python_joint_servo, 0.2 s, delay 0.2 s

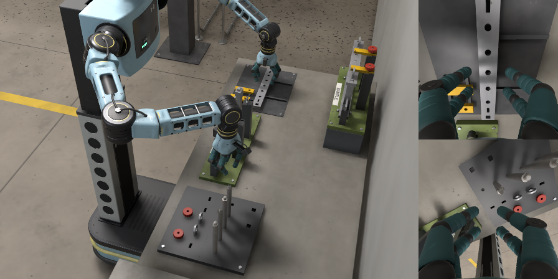R joints 69 58 -74 96 -101 89 -27, 491 -298 194, 0 0 -100, -45 -89 0, 26, tips 19 -21 131, 19 21 131, -19 21 131, -19 -21 131. L joints 55 62 -80 83 -104 67 22, 466 385 51, 0 0 -100, 100 -1 0, 50, tips 18 33 131, 19 -33 131, -19 -33 131, -19 33 131. Torso joints 809. Base. Camera 779 -1359 1319, -23 70 -68, 95 31 0
right.servo_j([1.198, 1.021, -1.293, 1.679, -1.765, 1.550, -0.466])
right.gripper.move(0.026)
right.move_thumb(0.019, -0.021, 0.131)
right.move_index(0.019, 0.021, 0.131)
right.move_middle(-0.019, 0.021, 0.131)
right.move_ring(-0.019, -0.021, 0.131)
left.servo_j([0.961, 1.088, -1.404, 1.452, -1.812, 1.164, 0.382])
left.gripper.move(0.050)
left.move_thumb(0.018, 0.033, 0.131)
left.move_index(0.019, -0.033, 0.131)
left.move_middle(-0.019, -0.033, 0.131)
left.move_ring(-0.019, 0.033, 0.131)
torso.move(0.809)
base.move(0.000, 0.000, 0.000)

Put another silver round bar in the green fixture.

right.servo_j([1.167, 1.052, -1.296, 1.604, -1.772, 1.492, -0.567])
left.move_ring(-0.019, 0.034, 0.131)
